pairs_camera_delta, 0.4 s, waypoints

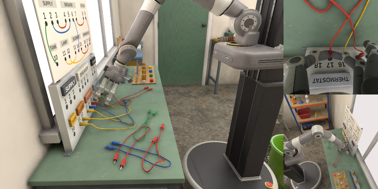R -208 -3 1052, -48 82 30, 0 34 -94, 4, tips 0 -16 159, 30 98 175, 0 11 161, -30 97 176. Camera 479, -4 -91 -41

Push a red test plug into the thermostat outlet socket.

position x=-4 y=+2 z=+1 rotation rx=+0.3 ry=+0.3 rz=+0.0 grip=-4 thumb thumb_x=+0 thumb_y=+13 thumb_z=-8 index index_x=+0 index_y=-10 index_z=+4 middle middle_x=+0 middle_y=-20 middle_z=-13 ring ring_x=+0 ring_y=-7 ring_z=+2
